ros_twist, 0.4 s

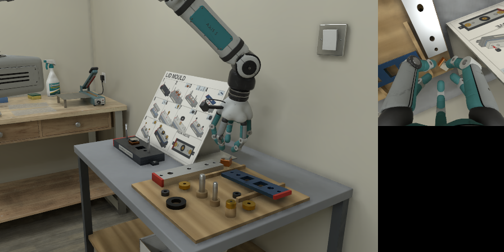R 580 -395 92, 9 20 -97, 98 -18 5, 42, tips 0 -29 147, 28 -9 147, 17 24 147, -17 23 147, -28 -9 147. Base. Camera -347 -787 413, 84 48 -26, 50 -87 1

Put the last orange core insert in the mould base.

twist: {linear: {x: 0.034, y: -0.004, z: -0.045}, angular: {x: 0.01, y: 0.00, z: -0.02}}
gripper: {position: 0.043}
thumb: {thumb_x: 0.000, thumb_y: 0.000, thumb_z: 0.000}
index: {index_x: 0.000, index_y: 0.000, index_z: 0.000}
middle: {middle_x: 0.000, middle_y: 0.000, middle_z: 0.000}
ring: {ring_x: 0.000, ring_y: 0.000, ring_z: 0.000}
little: {little_x: 0.000, little_y: 0.000, little_z: 0.000}
cmd_vel: {linear: {x: 0.000, y: 0.000}, angular: {z: 0.000}}
